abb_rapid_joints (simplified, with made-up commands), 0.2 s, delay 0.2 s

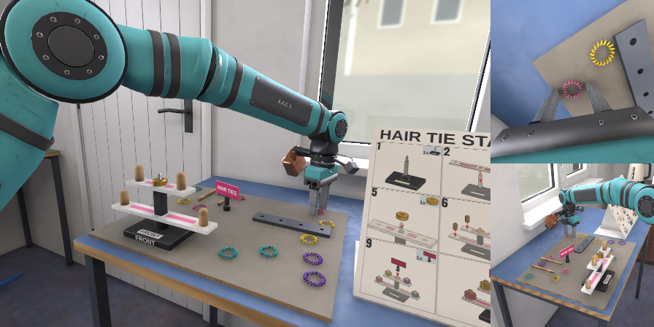R joints 33 32 73 0 74 -103, 816 -491 785, 0 0 -100, -94 34 0, 53. Camera 124 -531 1059, 91 35 -23, 36 -93 3
MoveAbsJ [33.0,32.3,73.3,-0.1,74.0,-103.0], v10, fine, tool0;
g_MoveTo 52.5;

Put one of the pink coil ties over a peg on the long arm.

MoveAbsJ [33.0,32.4,73.5,-0.1,73.8,-103.0], v10, fine, tool0;
g_MoveTo 32.5;
